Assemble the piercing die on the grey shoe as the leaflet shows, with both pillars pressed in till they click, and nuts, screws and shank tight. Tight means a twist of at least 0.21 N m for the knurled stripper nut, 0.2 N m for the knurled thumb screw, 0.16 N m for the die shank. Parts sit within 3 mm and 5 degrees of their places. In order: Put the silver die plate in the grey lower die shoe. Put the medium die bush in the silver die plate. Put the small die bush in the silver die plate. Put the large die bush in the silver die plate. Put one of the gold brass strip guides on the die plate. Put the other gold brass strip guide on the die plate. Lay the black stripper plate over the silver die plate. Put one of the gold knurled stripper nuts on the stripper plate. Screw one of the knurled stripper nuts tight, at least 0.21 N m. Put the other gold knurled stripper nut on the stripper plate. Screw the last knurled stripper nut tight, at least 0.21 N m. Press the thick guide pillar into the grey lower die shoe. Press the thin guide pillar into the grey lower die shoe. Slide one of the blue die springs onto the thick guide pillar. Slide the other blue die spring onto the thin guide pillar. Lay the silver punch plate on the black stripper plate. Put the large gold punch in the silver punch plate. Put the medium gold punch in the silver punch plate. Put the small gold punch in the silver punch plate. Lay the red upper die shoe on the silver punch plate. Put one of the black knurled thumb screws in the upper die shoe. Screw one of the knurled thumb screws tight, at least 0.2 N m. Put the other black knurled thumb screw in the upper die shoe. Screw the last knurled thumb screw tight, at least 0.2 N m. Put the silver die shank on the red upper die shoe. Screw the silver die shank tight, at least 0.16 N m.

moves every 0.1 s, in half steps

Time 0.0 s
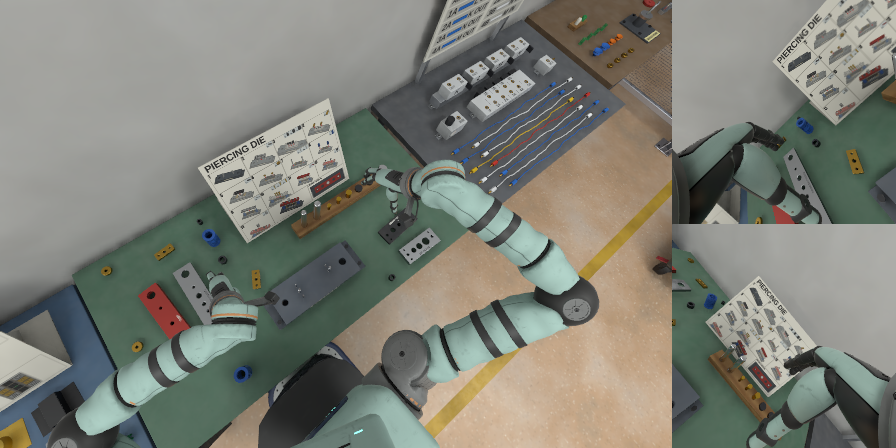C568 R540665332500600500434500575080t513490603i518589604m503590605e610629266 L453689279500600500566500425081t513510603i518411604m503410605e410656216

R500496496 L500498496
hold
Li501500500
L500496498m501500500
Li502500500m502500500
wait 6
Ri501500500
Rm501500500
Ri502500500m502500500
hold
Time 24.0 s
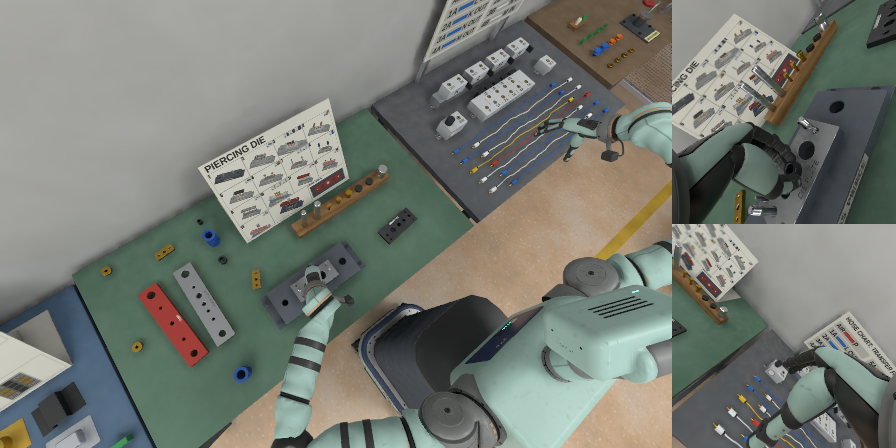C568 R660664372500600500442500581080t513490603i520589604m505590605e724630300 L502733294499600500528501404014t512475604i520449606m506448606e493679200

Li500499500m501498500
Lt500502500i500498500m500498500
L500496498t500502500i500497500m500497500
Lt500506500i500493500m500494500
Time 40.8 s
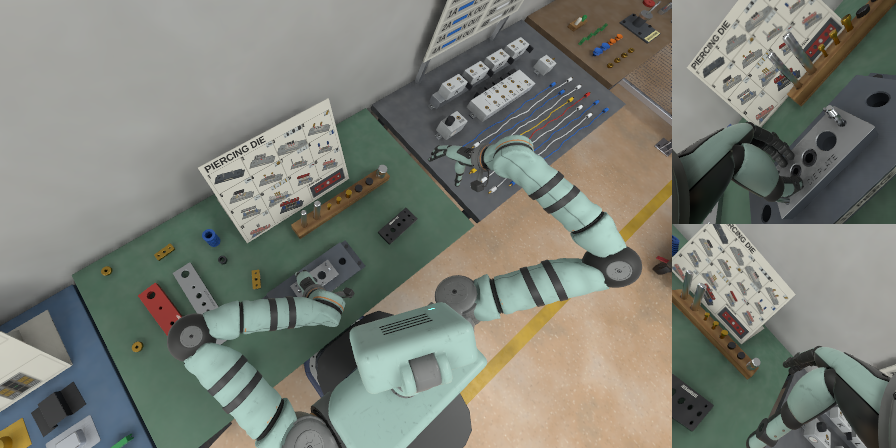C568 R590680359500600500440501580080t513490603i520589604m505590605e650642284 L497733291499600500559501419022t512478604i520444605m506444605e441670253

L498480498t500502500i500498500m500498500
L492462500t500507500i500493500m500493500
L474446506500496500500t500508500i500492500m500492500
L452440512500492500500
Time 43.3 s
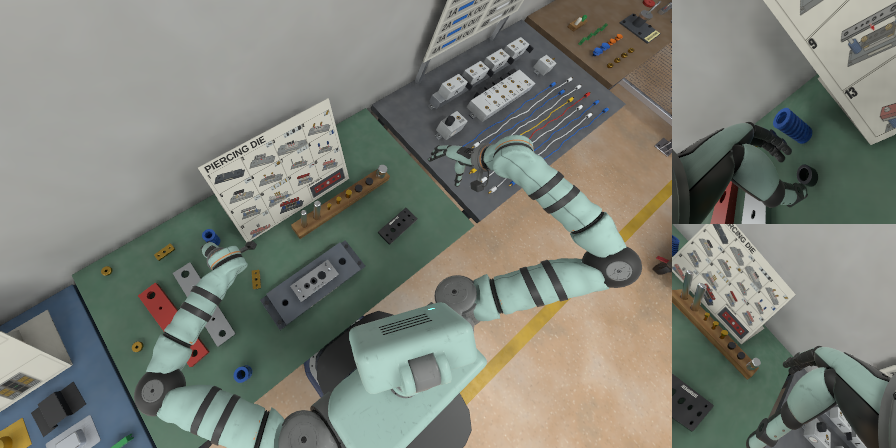C568 R590680359500600500440501580080t513490603i520589604m505590605e650642284 L431736312500600500583500444039t512486604i520435605m506435605e425684228

L502524498502500502500i500501500m500501500
L500528498t501492499i499503499m500503499
L500524498t500499500i499500500m500501500
L500518498t500497500i500502500m500502500
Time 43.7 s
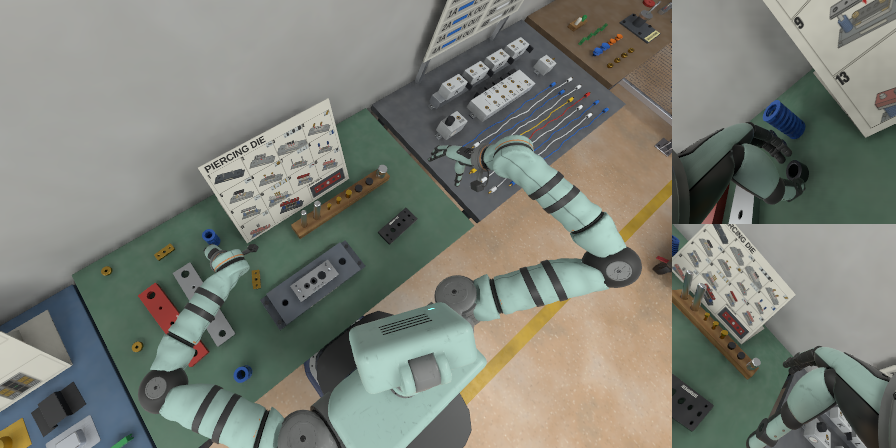C568 R590680359500600500440501580080t513490603i520589604m505590605e650642284 L431742312499600500583501444031t513481604i519437605m506438605e425687229

L502508498t500502501
Lt500498500i500501500
Lt500502500
Lt500498500i500502500m500502500
Lt500496500i500504500m500504500
Lm500504500
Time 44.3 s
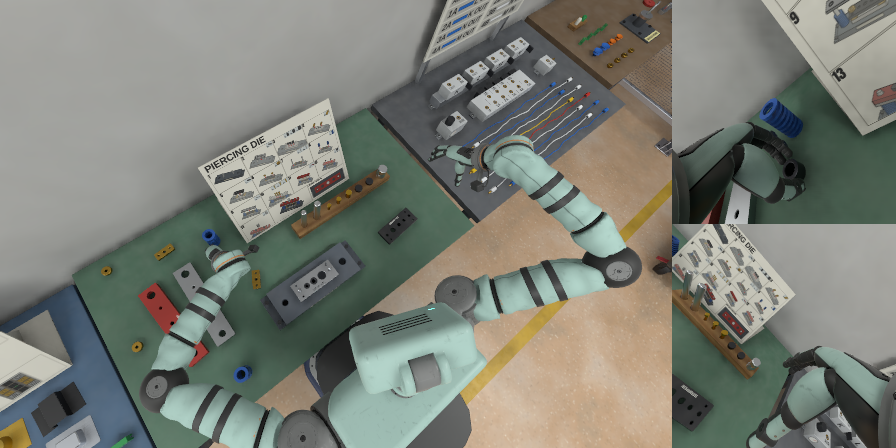C568 R590680359500600500440501580080t513490603i520589604m505590605e650642284 L431743313499600500583501444027t513480604i520440605m506440605e425688229

Lt500496500i500504500m500505500
Lt500496500i500504500m500505500
Lt500499500i500504500m500502500
Lt500501500i500504500m500499500
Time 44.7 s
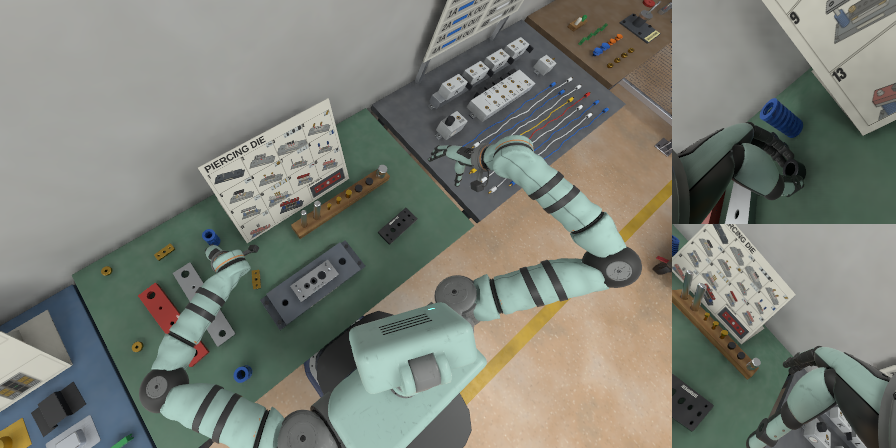C568 R590680359500600500440501580080t513490603i520589604m505590605e650642284 L431743313499600500583501444020t513477605i520445605m506444605e425688229

Lt500498499i500499500m500502499
Lt500493499i500501500m500504499
Lt500490498i500502499
Lt500492498
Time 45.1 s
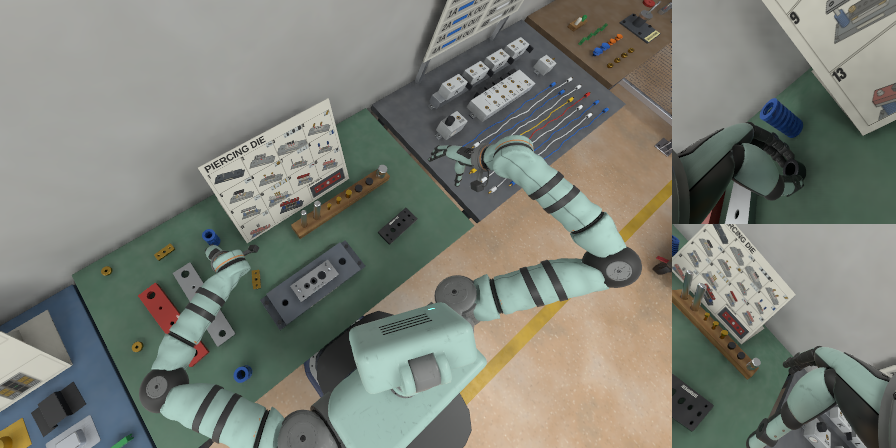C568 R590680359500600500440501580080t513490603i520589604m505590605e650642284 L431743313499600500583501444019t513476605i520445605m506444605e425688229

Lt500492498i499504499m499505499
hold
hold
L500484496m500505498
